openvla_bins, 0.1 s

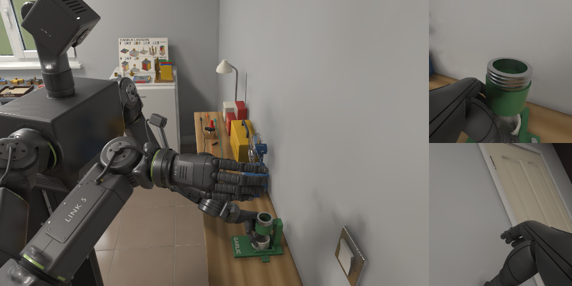R 51 41 510, 91 6 40, 40 10 -91, 81, tips 13 -10 103, 18 89 104, 3 90 105, -11 90 102, -24 88 86. L 152 300 987, 48 88 -7, -71 34 -61, 34, tips 13 -6 104, 13 -67 105, 5 -38 53, -9 -35 47, -18 -35 43. Base. Camera 791, 1 -87 -50

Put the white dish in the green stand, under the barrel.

128 128 128 128 128 128 255 128 128 128 128 128 128 128 128 128 128 128 128 128 128 128 128 128 128 128 128 128 59 128 128 128 128 128 128 128 128 128 128 128 128 128 128 128 128 128 128
